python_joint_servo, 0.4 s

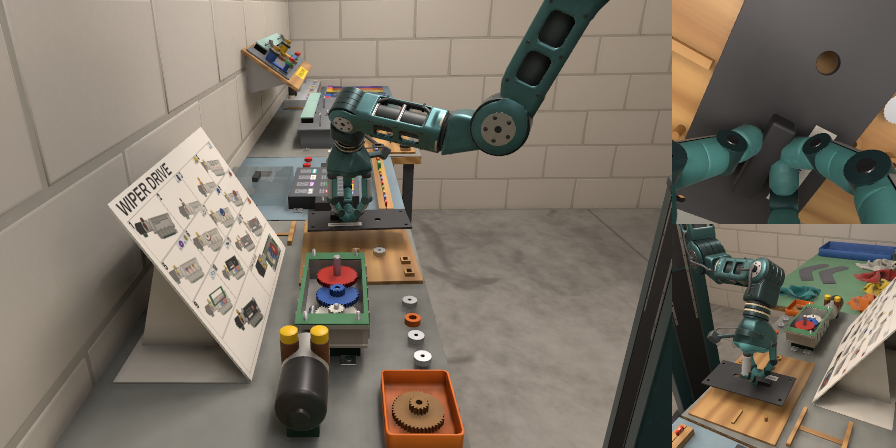R joints 0 15 84 -36 -81 -115, 497 -66 921, 0 0 -100, -41 91 0, 7, tips 0 -23 152, 5 3 151, -5 3 152. Torso joints 832. Base. Camera 124 873 1329, 36 -85 -39, -92 -39 -2
arm.servo_j([0.004, 0.264, 1.463, -0.630, -1.422, -2.003])
arm.gripper.move(0.007)
arm.move_thumb(0.000, -0.023, 0.152)
arm.move_index(0.005, 0.003, 0.151)
arm.move_middle(-0.005, 0.003, 0.152)
torso.move(0.832)
base.move(0.000, 0.000, 0.000)

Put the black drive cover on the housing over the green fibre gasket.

arm.servo_j([-0.099, 0.222, 1.800, -0.577, -1.603, -2.268])
arm.gripper.move(0.029)
arm.move_thumb(0.000, 0.005, 0.136)
arm.move_index(-0.026, -0.015, 0.121)
arm.move_middle(0.030, -0.017, 0.119)
